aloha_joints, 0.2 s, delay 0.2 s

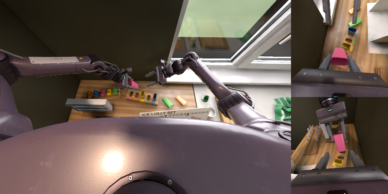R joints 37 27 -44 69 -71 9 12, 498 -14 250, -7 83 -55, 100 7 -2, 65. L joints 82 45 -116 99 -31 -1 52, 488 97 224, 17 -45 -88, -98 -7 -16, 49. Torso joints 921. Base. Head 0 66. Camera 116 1 849, 40 0 -92, 0 -100 0
[1.432, 0.782, -2.032, 1.726, -0.545, -0.025, 0.903, 0.45, 0.652, 0.471, -0.764, 1.206, -1.237, 0.153, 0.206, 0.59, 0.921, 0.000, 0.000, 0.000, 0.001, 1.153]

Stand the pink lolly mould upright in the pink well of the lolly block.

[1.429, 0.575, -2.102, 1.547, -0.703, -0.053, 0.851, 0.36, 0.603, 0.653, -0.754, 1.427, -1.228, 0.011, 0.510, 0.59, 0.922, 0.000, 0.000, 0.000, 0.001, 1.153]
